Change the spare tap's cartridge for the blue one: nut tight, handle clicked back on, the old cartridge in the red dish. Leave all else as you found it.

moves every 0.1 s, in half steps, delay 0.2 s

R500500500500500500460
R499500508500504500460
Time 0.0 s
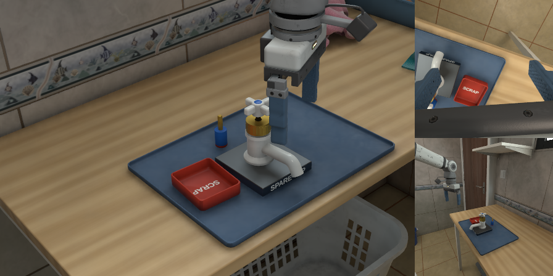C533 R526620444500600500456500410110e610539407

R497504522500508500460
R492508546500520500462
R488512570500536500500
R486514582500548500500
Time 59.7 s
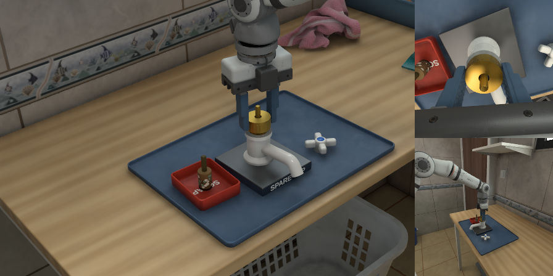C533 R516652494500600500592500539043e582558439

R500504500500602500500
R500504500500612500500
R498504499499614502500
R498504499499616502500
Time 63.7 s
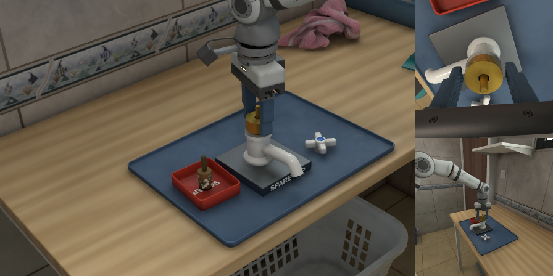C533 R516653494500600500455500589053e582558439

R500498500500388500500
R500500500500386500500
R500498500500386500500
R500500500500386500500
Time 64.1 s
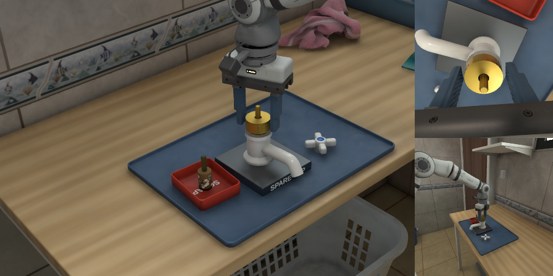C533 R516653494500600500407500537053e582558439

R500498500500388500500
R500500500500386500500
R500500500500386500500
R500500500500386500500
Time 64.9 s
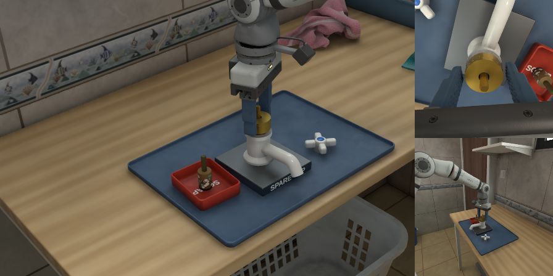C533 R516653494500600500455500411053e582558439

R502500501500388500500
R501498498500386500500
R500498500500386500500
R500498500500386500500
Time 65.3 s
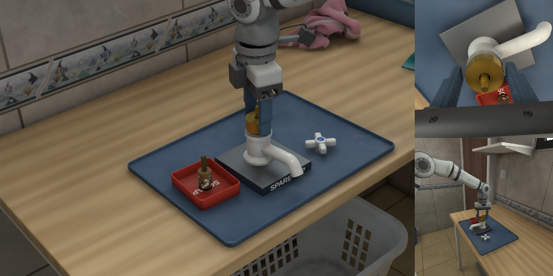C533 R516653494500600500541500409053e582558439

R500498500500386500500
R500500500500386500500
R500500500500388500500
R500500500500394500500
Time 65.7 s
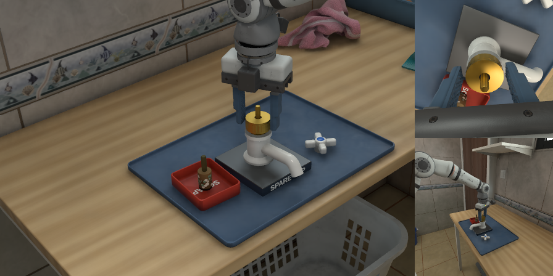C533 R516652494500600500594500466053e582558439

R500498500500410500500
R500498500500434500500
R500498500500464500500
hold
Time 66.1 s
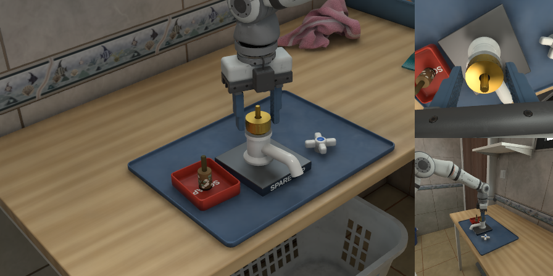C533 R516652494500600500594500533053e582558439

hold
R503500499500502500460
R503500499500502500460
R500500500500500500460
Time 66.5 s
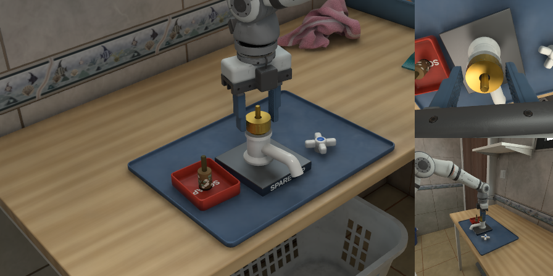C533 R516652494500600500591500542053e582558439

R500500500500500500490
R500500500500502500490
R500500500500522500490
R500500500500548500500
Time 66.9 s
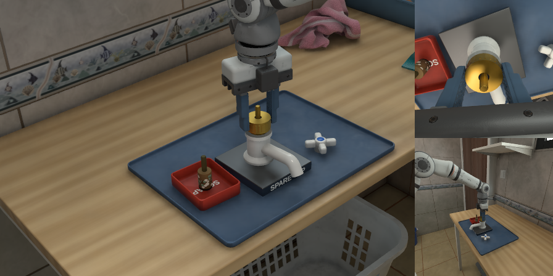C533 R516652494500600500591500542043e582558439

R500500500500578500500
R500500500500598500500
R500500500500610500500
R500500500500612500500
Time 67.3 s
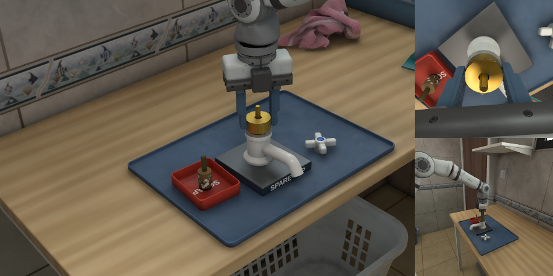C533 R516652494500600500600500504043e582558439

R500500500502614501500
R500500500502614501500
R500500500500614500500
R500500500500614500500
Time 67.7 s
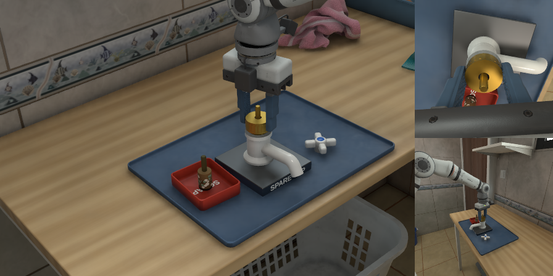C533 R516652494500600500574500432043e582558439

R499500502502614501500
R499500502502614501500
R499500502502614501500
R499500502502614501500
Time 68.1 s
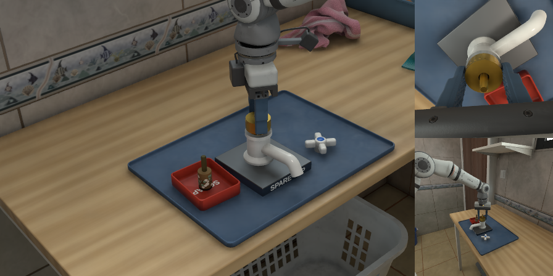C533 R516652494500600500504500400043e582558439

R499500502502614501500
R499500502502614501500
R499500502502614501500
R499500502502612501500
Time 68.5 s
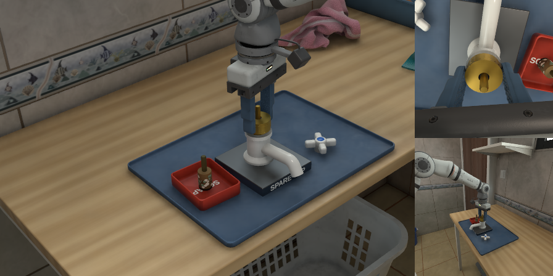C533 R516653494500600500431500427043e582558439

R499500502502612501500
R499500502500614500500
R499500502500614500500
R499500502500614500500
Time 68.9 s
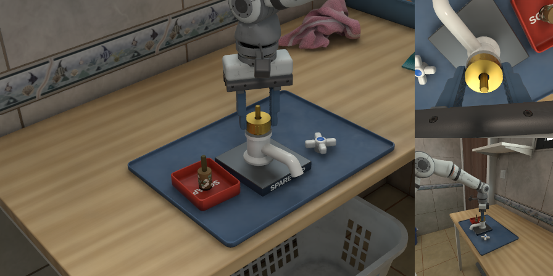C533 R516653494500600500400500497043e582558439

R499500502500614500500
R499500502501612498500
R499500502500600500500
R499500502500582500500
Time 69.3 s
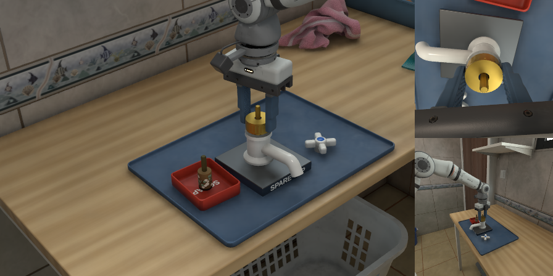C533 R516653494500600500428500570043e582558439

R500500500500550500500
R500500500500522500500
hold
hold
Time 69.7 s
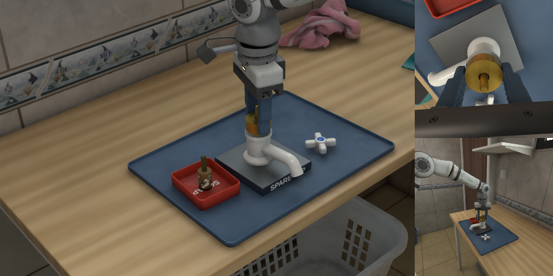C533 R516653494500600500469500595043e582558439

R500500500500498500510
hold
hold
hold
R500498500
